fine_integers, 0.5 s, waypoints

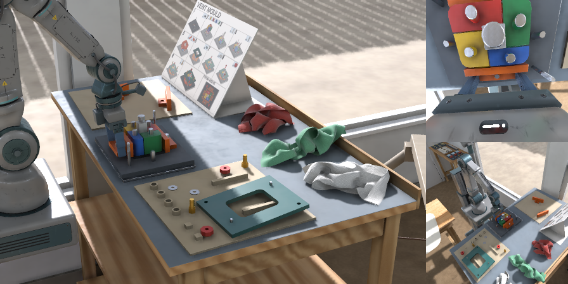R 334 47 892, 9 -1 -100, -1 -100 0, 79. Base. Camera -124 -1539 1674, 38 82 -43, 91 -43 0
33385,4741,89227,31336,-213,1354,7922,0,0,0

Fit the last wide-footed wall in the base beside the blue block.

33314,4690,88334,31336,-203,1297,6919,-21,-1,0
